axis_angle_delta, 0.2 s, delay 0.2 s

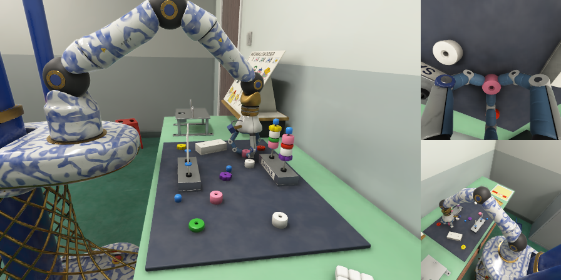R 602 26 18, 0 0 -100, -8 100 0, 27, tips 0 -20 133, 19 11 134, -20 11 133. Base. Camera 361 -712 353, 14 93 -35, 99 -14 2

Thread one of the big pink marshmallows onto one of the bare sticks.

position: 0.0 0.0 0.0; gripper: 1.2; thumb: 0.0 0.2 -0.3; index: -0.6 -0.3 -0.5; middle: 0.5 -0.3 -0.5
base: 0.0 0.0 0.0
